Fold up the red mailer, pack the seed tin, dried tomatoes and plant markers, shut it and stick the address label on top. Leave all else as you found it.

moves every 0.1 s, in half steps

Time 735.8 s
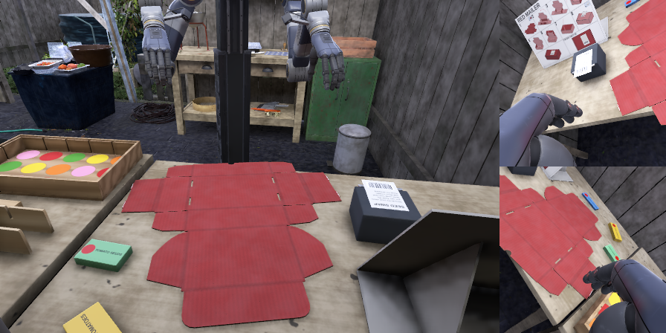C529 R434548477500600500530500405096t515488623i521606624m504606625r487607622l472604602e410555549 L553549475500600500470500595096t515512623i521394624m504394625r487393622l472396602e549555552

R500498503 L500498503
Le513498499
Le534496500
Le547494502
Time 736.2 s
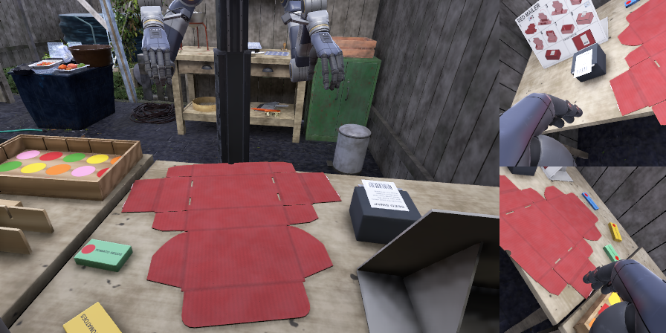C529 R434548477500600500530500405096t515488623i521606624m504606625r487607622l472604602e410555549 L553549475500600500470500595096t515512623i521394624m504394625r487393622l472396602e552555552

Le551492501
Le552490499
Le554486501
Le554482501
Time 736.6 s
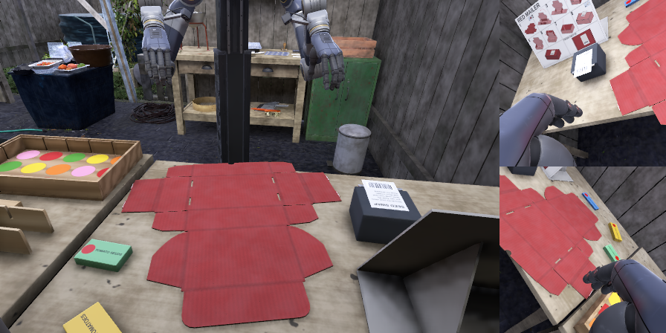C529 R434548477500600500530500405096t515488623i521606624m504606625r487607622l472604602e410555549 L553549476500600500470500595096t515512623i521394624m504394625r487393622l472396602e564552552

L501498501e557480501
Le558476499
Le559472498
Le562466498
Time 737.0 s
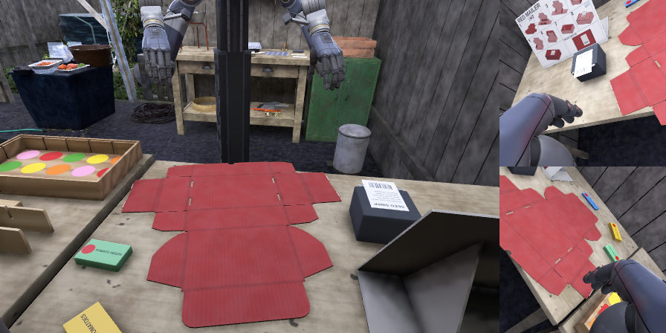C529 R434548477500600500530500405096t515488623i521606624m504606625r487607622l472604602e410555549 L553549475500600500470500595096t515512623i521394624m504394625r487393622l472396602e576547552

Le562460498
Le562454498
Le559448498
Le558442497
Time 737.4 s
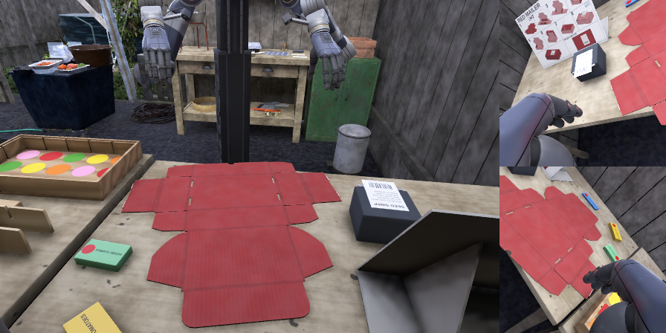C529 R434548477500600500530500405096t515488623i521606624m504606625r487607622l472604602e410555549 L553549475500600500470500595096t515512623i521394624m504394625r487393622l472396602e590537552

Le548446495
L500500503e528468498
hold
hold
hold
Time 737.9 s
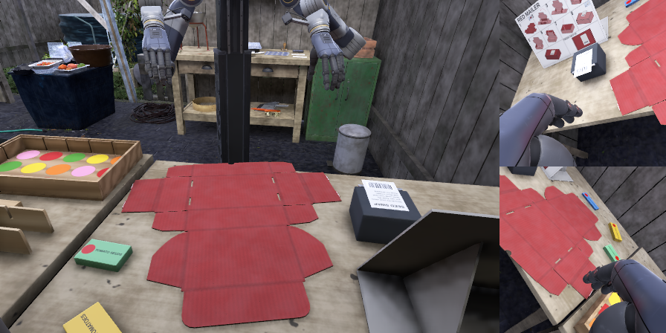C529 R434548477500600500530500405096t515488623i521606624m504606625r487607622l472604602e410555549 L553549476500600500470500595096t515512623i521394624m504394625r487393622l472396602e597529551

Re482490507
Re459478515
Re445468518
Re442462518
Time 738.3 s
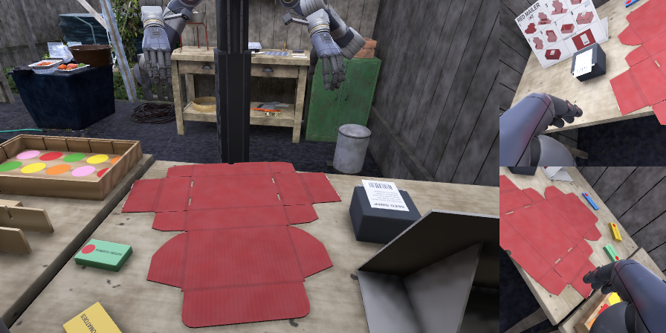C529 R434548477500600500530500405096t515488623i521606624m504606625r487607622l472604602e403551551 L553549476500600500470500595096t515512623i521394624m504394625r487393622l472396602e597530551

Re442458518
Re443452516
Re453458512
hold
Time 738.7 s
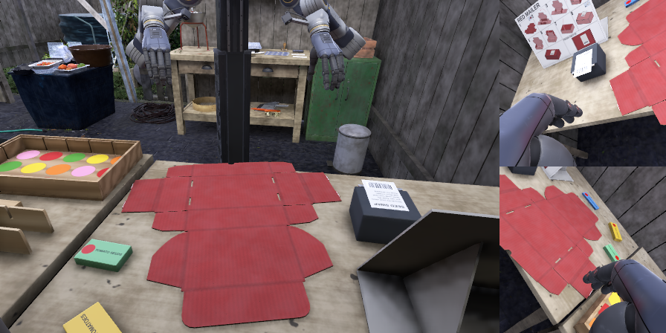C529 R434548477500600500530500405096t515488623i521606624m504606625r487607622l472604602e391541555 L553549476500600500470500595096t515512623i521394624m504394625r487393622l472396602e597530551

hold
hold
B502500499
B508498496
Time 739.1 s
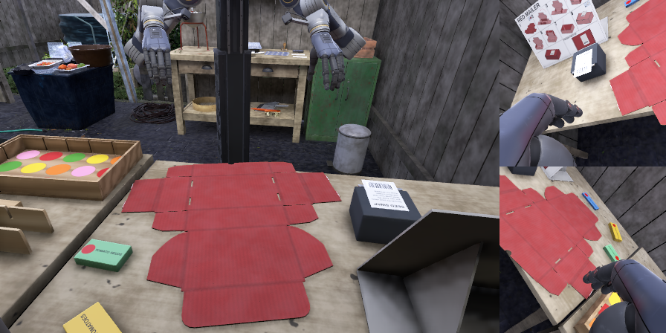C529 R434548477500600500530500405096t515488623i521606624m504606625r487607622l472604602e390541555 L553549475500600500470500595096t515512623i521394624m504394625r487393622l472396602e597530551

R501500501 B518495492
B528493488
B537491484
B545489481
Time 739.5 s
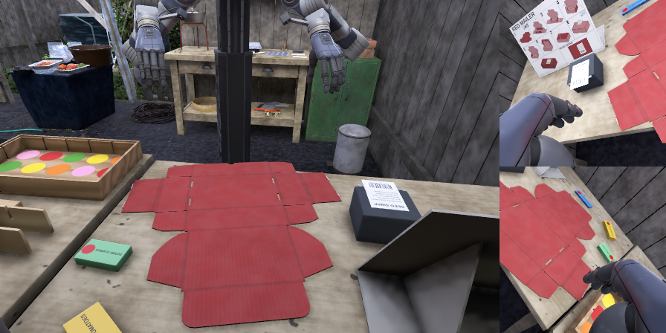C529 R431548468500600500526500404096t515488623i521606624m504606625r487607622l472604602e390541546 L550549462500600500473500596096t515512623i521394624m504394625r487393622l472396602e596530536

B550487478
B553486477
B554486476
B554486476
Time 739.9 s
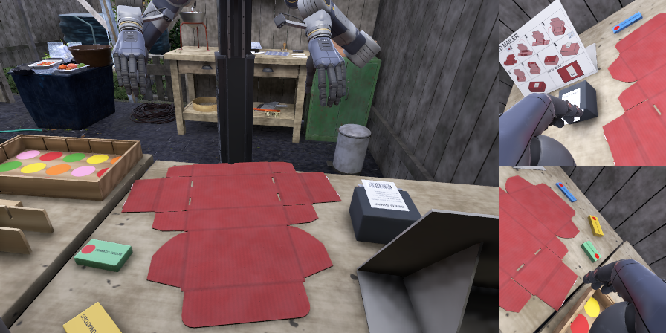C529 R424548448500600500520500402096t515488623i521606624m504606625r487607622l472604602e388541529 L542549433500600500480500598096t515512623i521394624m504394625r487393622l472396602e593530504

B552486476
B548487478
B542489481
B535492485
